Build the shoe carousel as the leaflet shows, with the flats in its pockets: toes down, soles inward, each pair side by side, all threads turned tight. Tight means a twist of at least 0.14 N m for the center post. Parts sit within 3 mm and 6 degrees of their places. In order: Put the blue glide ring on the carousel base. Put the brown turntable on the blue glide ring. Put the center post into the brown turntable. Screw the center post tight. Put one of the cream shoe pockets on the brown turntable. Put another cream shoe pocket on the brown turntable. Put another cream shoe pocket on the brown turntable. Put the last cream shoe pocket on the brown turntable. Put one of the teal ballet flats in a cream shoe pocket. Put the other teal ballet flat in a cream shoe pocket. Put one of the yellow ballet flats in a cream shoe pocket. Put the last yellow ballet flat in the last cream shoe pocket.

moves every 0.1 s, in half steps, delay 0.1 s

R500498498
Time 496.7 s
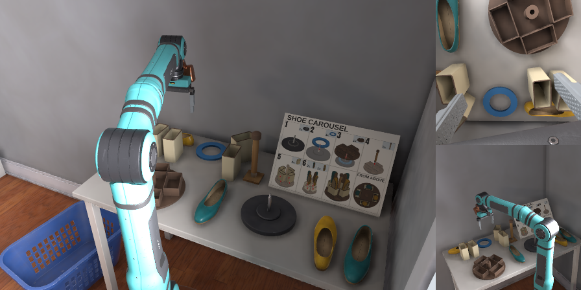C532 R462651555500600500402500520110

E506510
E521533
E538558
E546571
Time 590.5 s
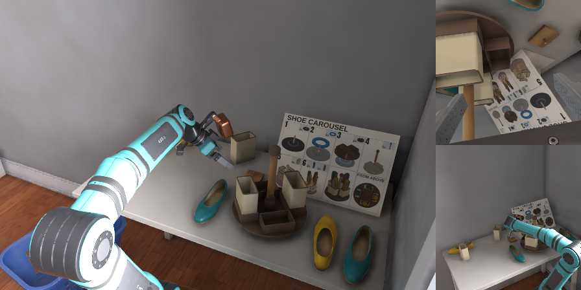C532 R506677515564574523466501594109

R389512633499464502500
R388512634499462502500
R390510635501460503500
R390510633501460503500
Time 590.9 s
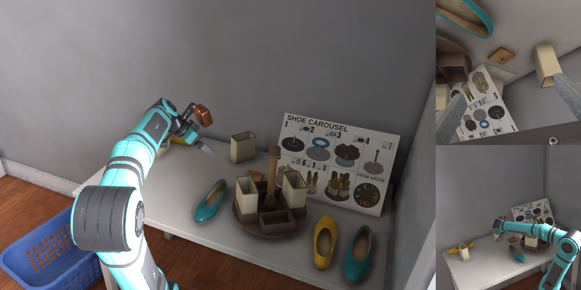C532 R488679537558574534448501586109

R390508634502460501500
R389508632502462501500
R389508634502462501500
R388508633501462501500
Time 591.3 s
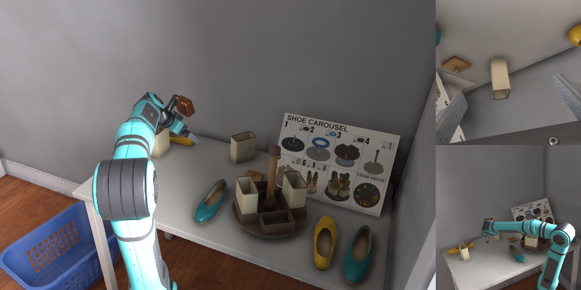C532 R470680559549574546431501572109

R388510632501464501500
R390512632501466501500
R391516630501468502500
R392520627501470502500
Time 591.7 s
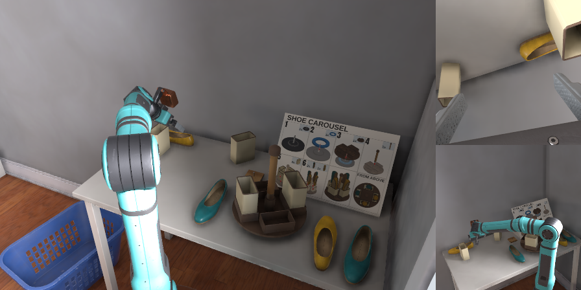C532 R452682580539574554418501558109

R403528614501474502500
R417534598501478502500
R442540568
R467544540501490502500
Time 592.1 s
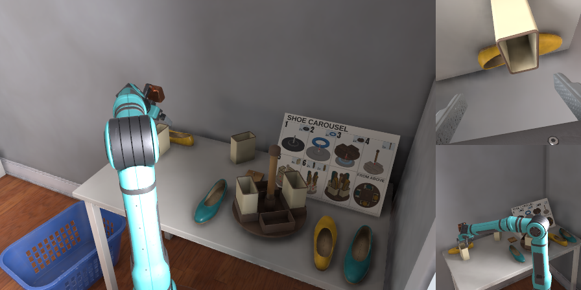C532 R436686599531575559411501546109

R486536516
hold
hold
hold
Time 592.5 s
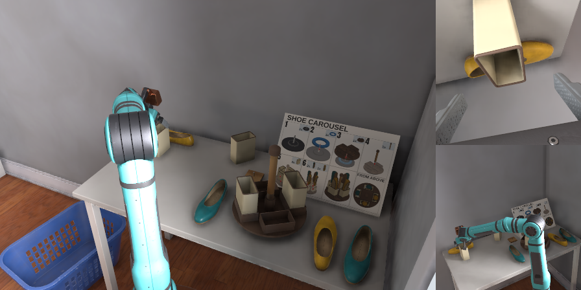C532 R433692602529575560410500543109

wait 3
R504498498
hold
hold
R501496497
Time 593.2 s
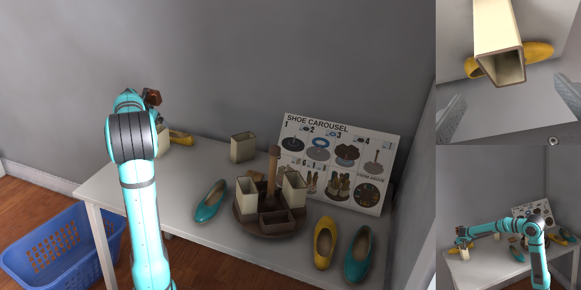C532 R433692602529575560410500543109

R501496497
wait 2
R504516503500500500468
R507534510
R510558517
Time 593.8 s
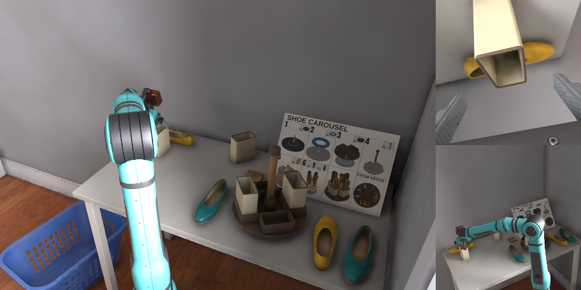C532 R433693603529575560410500543097

R512568521
R511564519502500499500
R509550514
R506528508
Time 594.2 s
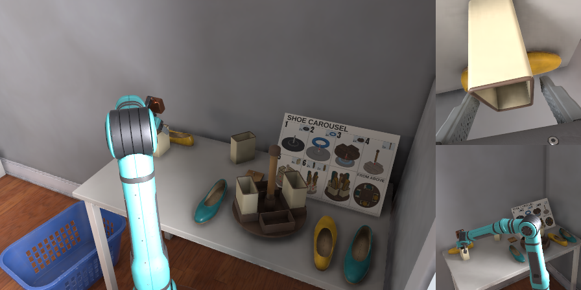C532 R435704606529574560410500543077

hold
R502502499
hold
hold
R501498497500500500464
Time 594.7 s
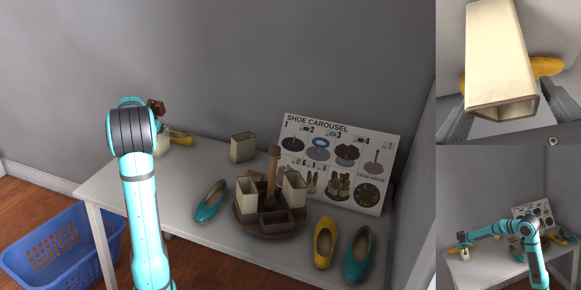C532 R436707607529574560410500543077

hold
hold
hold
hold
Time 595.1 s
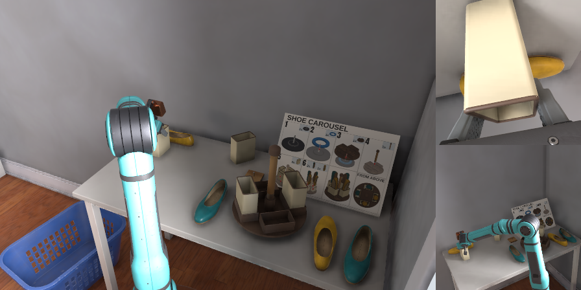C532 R436707607529574560410501543053

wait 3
R503474496500502500500
R511454490500504500500
R534436473500508500500
R562436450501512502500
R593442427501518502500
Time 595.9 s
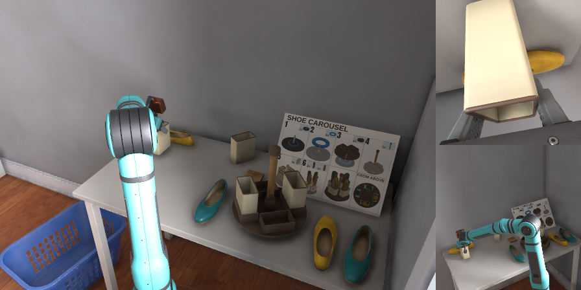C532 R437702606530574560411501545053

R615452409500524500500
R627460398500528500500
R633466395499532498500
R635470393499534498500
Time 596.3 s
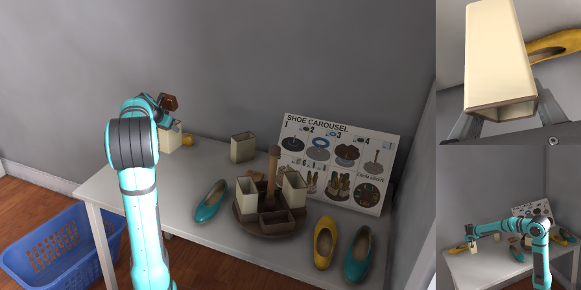C532 R454693593536574556416500555053

R636474391500536497500
R635474391500538497500
R635474390500538497500
R633474390499538499500
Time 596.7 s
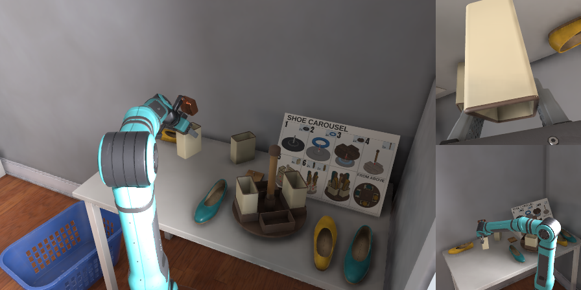C532 R476689576547574548428500570053

R635472390499538499500
R634472390500540500500
R633472390500540500500
R632470389498538499500
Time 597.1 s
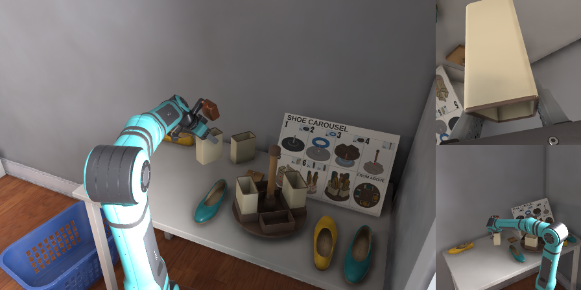C532 R498685558556574537444500583053

R632472387499536497500
R631472388499536497500
R631476389499534497500
R629480390499532497500
